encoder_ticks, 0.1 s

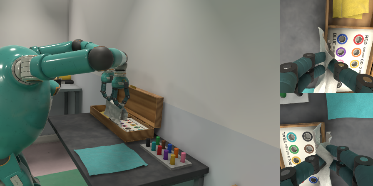R joints 99 79 -76 114 -81 84 58, 449 -246 194, 7 1 -100, -100 0 -7, 0, tips 0 -8 146, 12 7 148, -12 5 147. L joints 118 27 -85 84 -78 81 80, 460 -70 192, 7 0 -100, 100 0 7, 0, tips 0 9 147, 12 -7 147, -12 -9 148. Torso joints 460. Base. Camera -88 -1377 508, 49 85 -19, 87 -48 6
3178,2943,1185,3347,1121,3001,2705,0,0,-8,146,12,7,148,-12,5,147,3387,2360,1078,3005,1164,2974,2959,0,0,9,147,12,-7,147,-12,-9,148,460,0,0,2048

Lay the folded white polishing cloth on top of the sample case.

3165,2936,1180,3345,1107,2988,2708,0,0,19,130,12,-17,135,-12,-15,136,3378,2356,1072,3000,1157,2966,2955,0,0,-20,130,12,15,136,-12,14,136,460,0,0,2048
